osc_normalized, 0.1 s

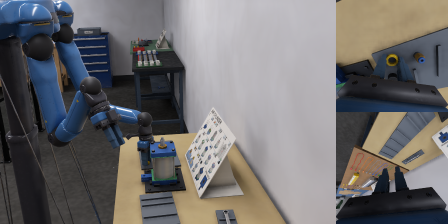R 382 -469 332, 39 -33 -86, 64 77 -1, 19. L 471 -8 25, 0 0 -100, 44 90 0, 31. Base. Camera 504 -1656 843, 5 95 -32, 100 -6 -3

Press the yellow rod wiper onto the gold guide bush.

[0.000, 0.000, 0.000, 0.000, 0.000, 0.000, 0.60, 0.001, 0.000, 0.037, 0.000, 0.000, 0.000, 0.68, 0.000, 0.000, 0.000]
